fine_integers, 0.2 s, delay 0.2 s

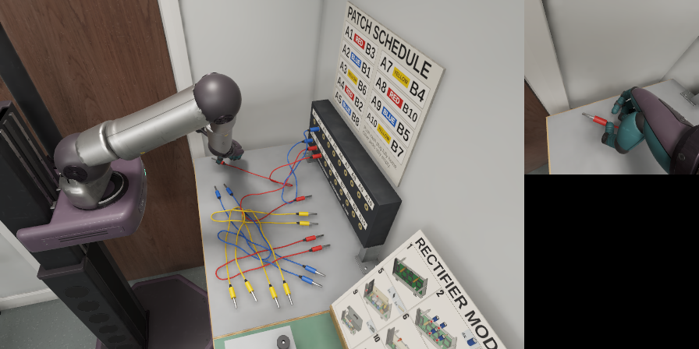R 397 307 33, -27 28 -92, 70 71 0, 9, tips 18 30 107, 18 64 107, 7 44 74, -10 40 66, -22 39 59. Base. Camera 346 -642 836, 15 71 -69, 98 -22 -1
39686,30686,3349,-10496,-25576,-2190,863,1792,3015,10650,1764,6405,10739,654,4351,7379,-1007,4023,6599,-2164,3893,5941,0,0,0

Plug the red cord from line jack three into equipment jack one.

38849,31543,1324,-10650,-25514,-2201,874,1783,3022,10657,1758,6383,10737,575,4373,7313,-1013,4048,6642,-2123,3973,5873,14,5,0
